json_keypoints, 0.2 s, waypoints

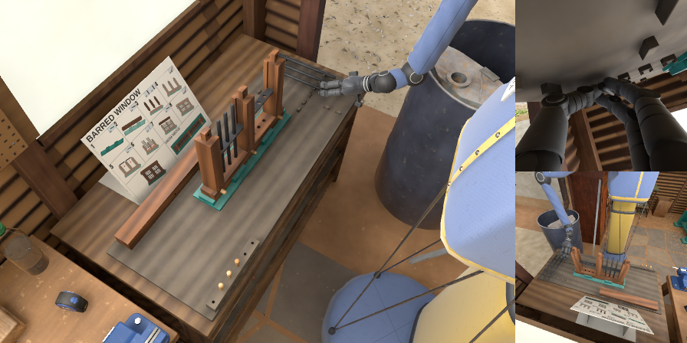R 590 -596 44, 83 -11 -55, 36 86 37, 0, tips 0 -10 175, 15 13 178, -15 0 174. Base. Camera 345 605 1239, 22 -51 -83, -91 -41 0
{"arm": {"points": [490.1, -583.1, 109.1, 586.2, -604.8, 39.9, 593.4, -587.7, 47.3], "thumb": [0.0, -10.5, 175.0], "index": [15.2, 12.6, 178.1], "middle": [-15.2, 0.3, 173.6]}, "base": [0.0, 0.0, 0.000]}

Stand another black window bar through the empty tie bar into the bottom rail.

{"arm": {"points": [490.2, -582.1, 109.2, 586.3, -603.7, 39.9, 593.4, -586.6, 47.4], "thumb": [0.0, 9.3, 165.1], "index": [15.2, -8.3, 168.1], "middle": [-15.2, -7.1, 169.6]}}
